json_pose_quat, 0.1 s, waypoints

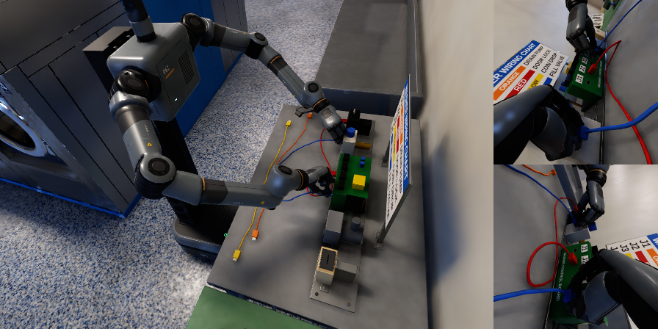R 674 -182 61, 58 -2 -81, 30 93 19, 3, tips 13 31 123, 24 56 124, 6 45 64, -14 43 57. L 694 68 59, 57 -12 -81, -35 86 -38, 0, tips 8 -33 122, 24 -54 123, 6 -45 64, -14 -43 57. Camera 674 -764 844, -29 61 -74, 95 30 -13
{"right": {"position": [0.674, -0.182, 0.061], "rotation": [0.303, 0.175, 0.936, 0.046], "gripper": 0.003, "thumb": [0.013, 0.031, 0.123], "index": [0.024, 0.056, 0.124], "middle": [0.006, 0.045, 0.064], "ring": [-0.014, 0.043, 0.057]}, "left": {"position": [0.694, 0.068, 0.059], "rotation": [0.275, -0.231, 0.923, -0.136], "gripper": 0.000, "thumb": [0.008, -0.033, 0.122], "index": [0.024, -0.054, 0.123], "middle": [0.006, -0.045, 0.064], "ring": [-0.014, -0.043, 0.057]}}

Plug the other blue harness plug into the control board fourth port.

{"right": {"position": [0.678, -0.183, 0.061], "rotation": [0.303, 0.196, 0.930, 0.066], "gripper": 0.000, "thumb": [0.022, 0.069, 0.105], "index": [0.022, 0.023, 0.104], "middle": [0.006, 0.044, 0.064], "ring": [-0.013, 0.042, 0.058]}, "left": {"position": [0.696, 0.069, 0.061], "rotation": [0.277, -0.237, 0.921, -0.137], "thumb": [0.021, -0.070, 0.105], "index": [0.022, -0.025, 0.105], "middle": [0.006, -0.044, 0.064], "ring": [-0.013, -0.043, 0.057]}}
